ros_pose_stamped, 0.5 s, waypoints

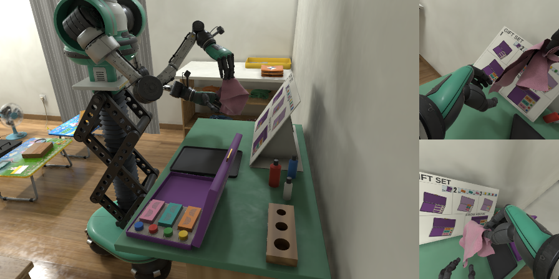R 509 -67 1085, 27 -3 -96, 65 -73 20, 0, tips 13 40 124, 20 52 126, 3 51 126, -13 47 122, -28 49 110. L 468 -25 928, 61 -68 -41, -74 -67 -1, 36, tips 15 -22 125, 21 -72 126, 4 -73 125, -12 -72 121, -27 -75 109. Base. Camera 499 -1200 1358, -6 89 -45, 100 6 -2
right_pose: {position: {x: 0.5086, y: -0.0670, z: 1.0851}, orientation: {x: 0.922, y: 0.362, z: 0.119, w: 0.063}}
right_gripper: {position: 0.0000}
right_thumb: {thumb_x: 0.0135, thumb_y: 0.0404, thumb_z: 0.1242}
right_index: {index_x: 0.0205, index_y: 0.0524, index_z: 0.1262}
right_middle: {middle_x: 0.0031, middle_y: 0.0512, middle_z: 0.1259}
right_ring: {ring_x: -0.0127, ring_y: 0.0473, ring_z: 0.1219}
right_little: {little_x: -0.0279, little_y: 0.0488, little_z: 0.1095}
left_pose: {position: {x: 0.4680, y: -0.0246, z: 0.9279}, orientation: {x: 0.767, y: -0.344, z: 0.496, w: 0.219}}
left_gripper: {position: 0.0357}
left_thumb: {thumb_x: 0.0154, thumb_y: -0.0218, thumb_z: 0.1246}
left_index: {index_x: 0.0206, index_y: -0.0723, index_z: 0.1256}
left_middle: {middle_x: 0.0041, middle_y: -0.0726, middle_z: 0.1253}
left_ring: {ring_x: -0.0124, ring_y: -0.0725, ring_z: 0.1214}
left_little: {little_x: -0.0275, little_y: -0.0751, little_z: 0.1094}
base: {forward: 0.0000, left: 0.0000, turn_left: 0.000}

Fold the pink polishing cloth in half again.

right_pose: {position: {x: 0.5082, y: -0.0670, z: 1.0854}, orientation: {x: 0.922, y: 0.362, z: 0.120, w: 0.063}}
right_gripper: {position: 0.0002}
right_thumb: {thumb_x: 0.0168, thumb_y: 0.0580, thumb_z: 0.1171}
right_index: {index_x: 0.0203, index_y: 0.0400, index_z: 0.1210}
right_middle: {middle_x: 0.0046, middle_y: 0.0444, middle_z: 0.1223}
right_ring: {ring_x: -0.0126, ring_y: 0.0480, ring_z: 0.1218}
right_little: {little_x: -0.0278, little_y: 0.0488, little_z: 0.1095}
left_pose: {position: {x: 0.4734, y: -0.0307, z: 0.9246}, orientation: {x: 0.767, y: -0.344, z: 0.496, w: 0.219}}
left_gripper: {position: 0.0277}
left_thumb: {thumb_x: 0.0154, thumb_y: -0.0268, thumb_z: 0.1246}
left_index: {index_x: 0.0206, index_y: -0.0663, index_z: 0.1256}
left_middle: {middle_x: 0.0041, middle_y: -0.0676, middle_z: 0.1253}
left_ring: {ring_x: -0.0124, ring_y: -0.0675, ring_z: 0.1214}
left_little: {little_x: -0.0275, little_y: -0.0711, little_z: 0.1094}
base: {forward: -0.0003, left: 0.0004, turn_left: 0.000}
